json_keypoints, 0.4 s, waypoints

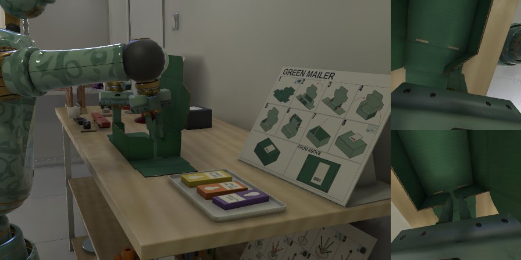R 495 -117 77, 16 0 -99, 99 0 16, 15. L 438 164 50, -5 -21 -98, -100 1 5, 0. Base. Camera 150 -1299 332, 36 91 -19, 93 -37 0
{"right": {"points": [475.8, -117.0, 195.2, 477.5, -117.3, 73.9, 511.7, -117.4, 79.4]}, "left": {"points": [444.7, 189.9, 167.2, 428.5, 164.4, 50.6, 448.5, 164.1, 49.6]}, "base": [0.0, 0.0, 0.000]}

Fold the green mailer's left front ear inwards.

{"right": {"points": [478.1, -117.5, 187.4, 476.8, -117.9, 66.0, 513.5, -118.1, 71.3]}, "left": {"points": [466.7, 127.1, 165.6, 455.2, 99.0, 49.0, 475.2, 98.8, 48.8]}, "base": [0.0, -0.1, 0.000]}
